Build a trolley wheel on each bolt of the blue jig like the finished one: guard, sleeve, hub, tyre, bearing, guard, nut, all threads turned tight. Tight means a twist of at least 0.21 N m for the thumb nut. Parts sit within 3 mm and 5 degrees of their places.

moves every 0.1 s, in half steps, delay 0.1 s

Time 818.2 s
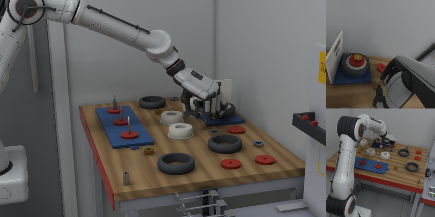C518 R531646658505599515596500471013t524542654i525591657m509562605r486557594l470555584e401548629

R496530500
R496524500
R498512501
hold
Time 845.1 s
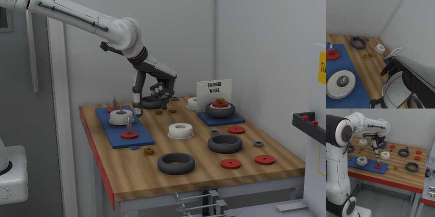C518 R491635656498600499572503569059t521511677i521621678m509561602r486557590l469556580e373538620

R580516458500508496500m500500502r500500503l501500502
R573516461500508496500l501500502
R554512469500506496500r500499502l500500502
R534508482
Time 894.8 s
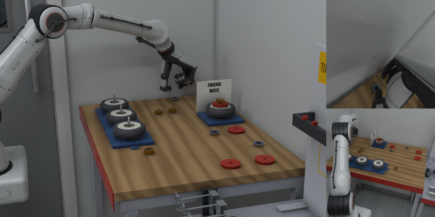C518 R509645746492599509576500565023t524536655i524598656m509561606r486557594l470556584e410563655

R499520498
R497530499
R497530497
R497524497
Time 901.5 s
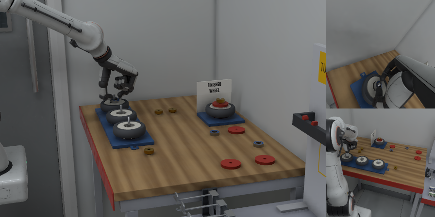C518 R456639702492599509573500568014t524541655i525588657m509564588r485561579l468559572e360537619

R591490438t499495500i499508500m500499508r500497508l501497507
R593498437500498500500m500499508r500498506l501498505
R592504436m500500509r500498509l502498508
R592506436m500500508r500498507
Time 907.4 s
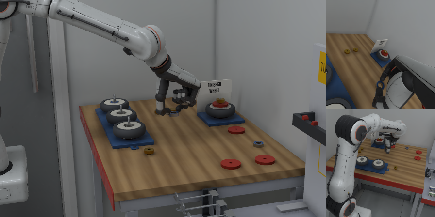C518 R504635641494599510579499562012t524541655i525587657m509562591r486559581l469559573e387541617

R397476486500506504500
R401486487500506504500
R410496487500506504500
R435508490500504504500
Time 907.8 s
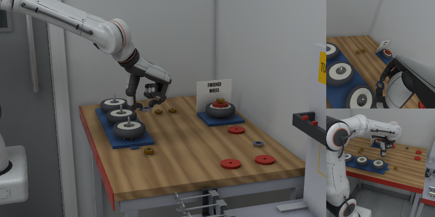C518 R482630638495599510582498557013t525541655i525587657m509564589r485560579l469559572e364537618

R465516493499502503500
R486512497
hold
hold
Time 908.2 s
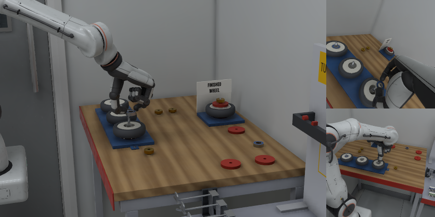C518 R473633637495599510584499555013t525541655i525587657m509564589r485560579l469559572e355537619

hold
R500500500
hold
hold
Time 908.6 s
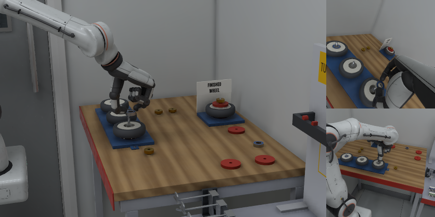C518 R473633637494599510583500555013t525541655i525587657m509564589r485560579l469559572e355537619

R499502498
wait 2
R500498500
hold
R498498501500500504500
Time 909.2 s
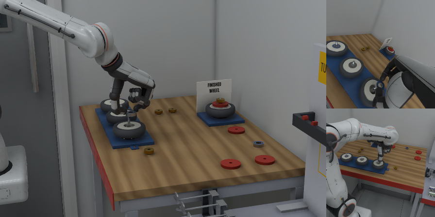C518 R473633637494599510583500555013t525541655i525587657m509564589r485560579l469559572e356537619

R495500504498500510500
R494508507496500510500
R494518507496500510500
R495528504496500510500
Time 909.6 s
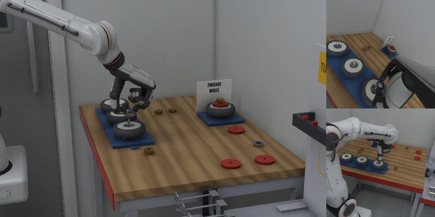C518 R472634638488599508583505555013t525541655i525587657m509564589r485560579l469559572e358537619

R497532503
R498530501
R499520498
R498510496
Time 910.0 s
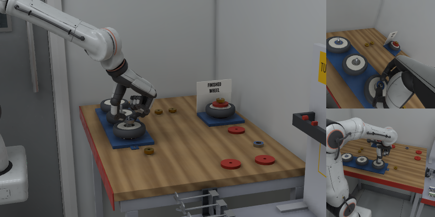C518 R471640638483598506583510555013t525541655i525587657m509564589r485560579l469559572e362537618

R494502496
R492500497502500495500
R494502496508500488500
R495504498510500487500
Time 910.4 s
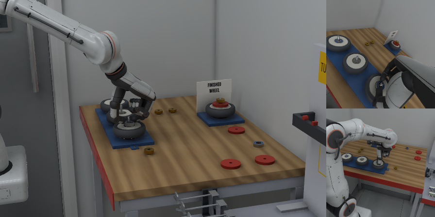C518 R471642638485599507583509555013t525542654i525588657m509564589r485560579l469559572e361537619

R497504499507500491500
R500504500
hold
hold
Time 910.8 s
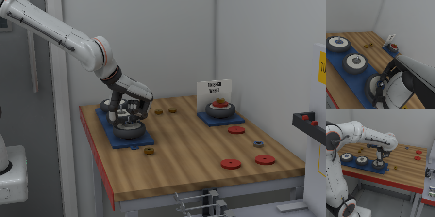C518 R471642638492599512583500555013t525542654i525588657m509564589r485560579l469559572e359537619

hold
hold
R498498501500502500500t500504499i501496499
R498496501500504500500t500500499i500499500
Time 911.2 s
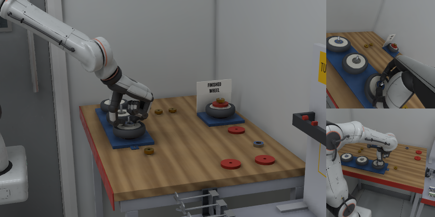C518 R471643638492599512583500555013t525542655i525588657m509564589r485560579l469559572e359537619

R499480498t500499500i500501500
R506462498t500498500i500502500
R530446494499506498500t500497500i500504499m500500501r500500501l500500501
R556446490500512500500t499493500i499509499m500499507r501496504l500500504
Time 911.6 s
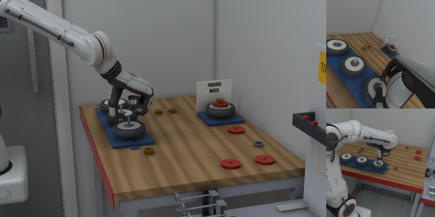C518 R472637638492599512585500553015t525541654i525589657m509564589r485560579l469559572e357537619

R580462484500514500500t499495500m500497511r500497509l501497507
R596482480500516500500i499505500m500498511r500499506l501498504
R602496479499516498500m500500508r500500504l501497506
R603504481499516498500m500501506r500500503l501498504
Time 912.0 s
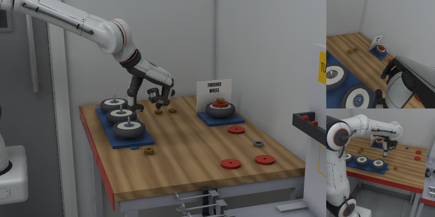C518 R491630634493599513590501544023t524535654i524597656m509561600r486557587l469557578e367537618

R601510482499518498500l501498504
R600514480498518496500t500501500r500500503l501500503
R600516480498518496500r500500503
R600516480498516496500r500500503
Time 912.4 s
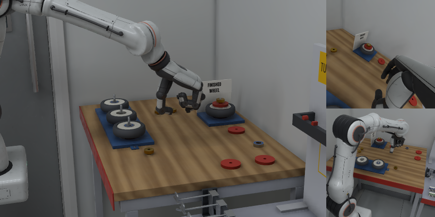C518 R513633630494599513595502532023t524536654i524597656m509562605r486557591l470555583e386541616

R600518480498516496500r500500503l500500501
R597520479498518496500
R598522481498518494500r500500501
R600522480498518494500
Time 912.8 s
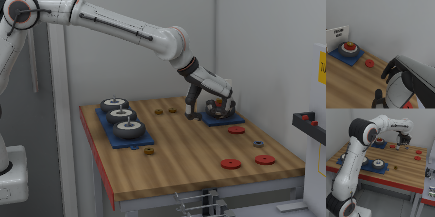C518 R535637626495599513598502520023t524536654i524597656m509562605r486557594l470555585e404549615

R600524480498518496500
R598524481498516496500
R593524483498516496500
R586524484498516494500
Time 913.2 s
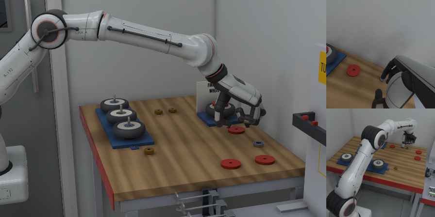C518 R557642622497599513600502508023t524536654i524597656m509562605r486557594l470555585e422563614

R564518488498512494500
R542510491498508496500
R520502496
hold
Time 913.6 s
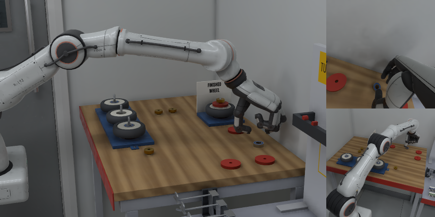C518 R569645620499599512600501500022t524536654i524595656m509562605r486557594l470555585e434577614

R500500500
Ri500503500
R500500500i500504500
R500508500
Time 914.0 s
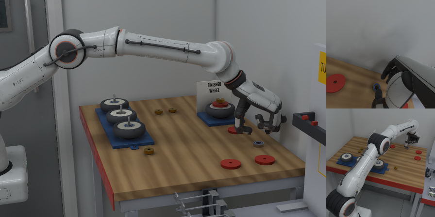C518 R570646620500599512600500500021t524536654i524595656m509562605r486557594l470555585e433577614

R501518502i499505501
R501530502i499505501
R501538502500498504500i499506501
R501534502
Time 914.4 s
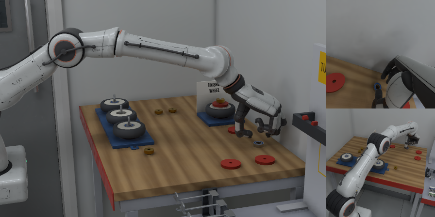C518 R570649619503599512600497499022t524536654i524596656m509562605r486557594l470555585e433576614

R500526504i499506501
hold
hold
Ri499505500
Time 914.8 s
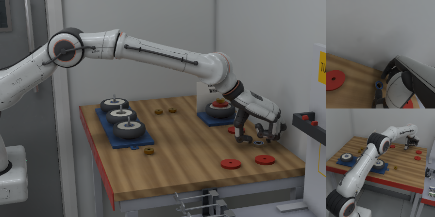C518 R570652619504599512600496499022t524536654i524597657m509562605r486557594l470555585e433576613

hold
R500506504
R500490504i499506500
R500474504
R502460504
R502454504
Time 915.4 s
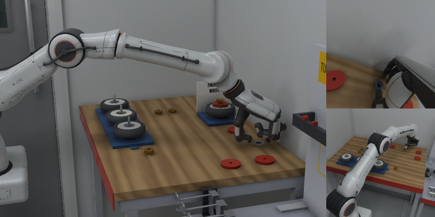C518 R570652619502599513600498499022t524536654i524597656m509562605r486557594l470555585e433577613

R502466504
hold
hold
R504500505i499507500
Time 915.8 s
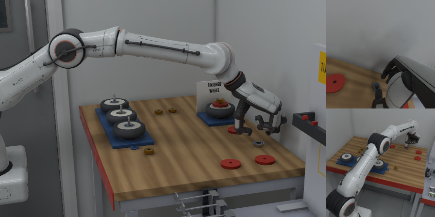C518 R570646619501599512600499499022t524536654i524597656m509562605r486557594l470555585e433577613

R504510505
R502524506
R502536506
R502540506
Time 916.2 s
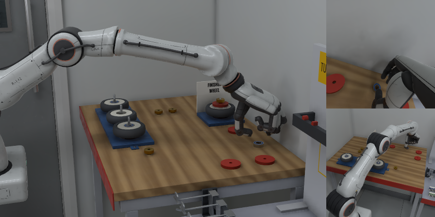C518 R570647619504599512600496499023t524536654i524597656m509562605r486557594l470555585e432575614

R502530506
Ri499506501
hold
R502512506
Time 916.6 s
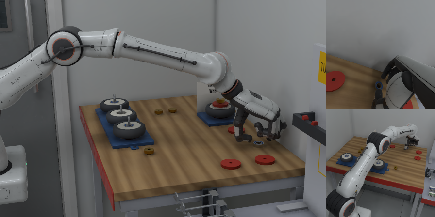C518 R570652619506599513600494499023t524536654i524598656m509562605r486557594l470555585e432575614

hold
R502510506
R502494506
R502476506i500505500
R502464506
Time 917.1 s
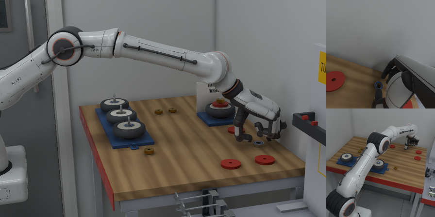C518 R570651619504599513600496499023t524536654i524598657m509562605r486557594l470555585e432575614

R502456506
R502466506i499507500
hold
hold
